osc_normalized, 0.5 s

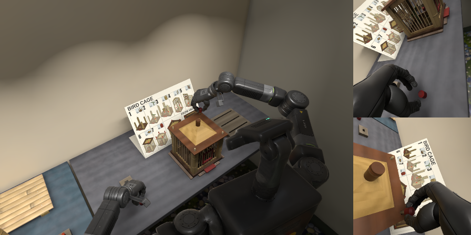R 577 -106 236, 18 -12 -98, 56 83 0, 13, tips 15 32 124, 23 58 125, 6 61 125, -10 43 56, -22 41 51. L 339 319 66, 0 0 -100, -77 64 0, 27, tips 14 -26 124, 24 -68 125, 7 -68 126, -10 -40 66, -21 -39 60. Base. Camera -188 357 1013, 67 -29 -68, -42 -91 -2

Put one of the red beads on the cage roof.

[0.001, 0.001, -0.017, -0.007, -0.012, -0.015, 0.99, 0.000, 0.000, 0.000, 0.000, 0.000, 0.000, 0.000, 0.000, 0.000, 0.000, 0.000, 0.000, 0.000, 0.000, 0.000, 0.000, 0.000, 0.000, 0.000, 0.000, 0.000, 0.43, 0.000, 0.000, 0.000, 0.000, 0.000, 0.000, 0.000, 0.000, 0.000, 0.000, 0.000, 0.000, 0.000, 0.000, 0.000, 0.000, 0.000, 0.000]
